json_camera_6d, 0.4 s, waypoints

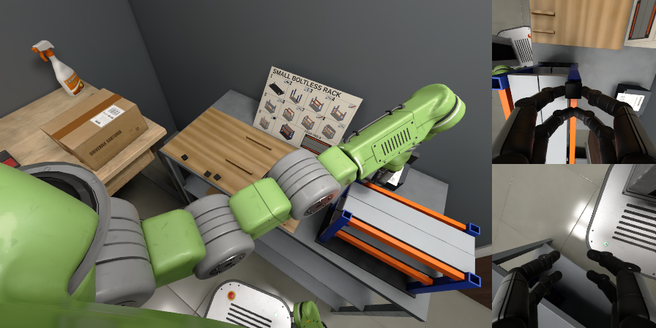R 250 662 893, 19 63 76, -98 9 17, 40, tips 18 -28 147, 18 28 147, -18 28 147, -18 -28 147. L 369 35 625, 1 57 82, 52 -70 48, 18, tips 18 16 146, 18 -19 146, -18 -5 145, -18 5 145. Base. Head 20 55. Camera 1628, 0 -57 -82
{"right": {"position": [0.250, 0.662, 0.893], "rotation": [-0.039, 0.774, -0.632, -0.981, 0.092, 0.172], "gripper": 0.040, "thumb": [0.018, -0.028, 0.147], "index": [0.018, 0.028, 0.147], "middle": [-0.018, 0.028, 0.147], "ring": [-0.018, -0.028, 0.147]}, "left": {"position": [0.369, 0.035, 0.625], "rotation": [-0.852, -0.425, 0.305, 0.523, -0.704, 0.480], "gripper": 0.018, "thumb": [0.018, 0.016, 0.146], "index": [0.018, -0.019, 0.146], "middle": [-0.018, -0.005, 0.145], "ring": [-0.018, 0.005, 0.145]}, "base": [0.000, 0.000, 0.000], "head": [0.348, 0.958]}

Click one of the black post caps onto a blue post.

{"right": {"position": [0.250, 0.662, 0.893], "rotation": [-0.039, 0.774, -0.632, -0.981, 0.092, 0.173], "gripper": 0.040, "thumb": [0.018, -0.028, 0.147], "index": [0.018, 0.028, 0.147], "middle": [-0.018, 0.028, 0.147], "ring": [-0.018, -0.028, 0.147]}, "left": {"position": [0.370, 0.037, 0.630], "rotation": [-0.847, -0.417, 0.328, 0.530, -0.696, 0.484], "gripper": 0.003, "thumb": [0.018, -0.011, 0.132], "index": [0.018, 0.021, 0.123], "middle": [-0.018, 0.030, 0.120], "ring": [-0.018, -0.030, 0.120]}, "base": [0.000, 0.000, 0.000], "head": [0.348, 0.958]}
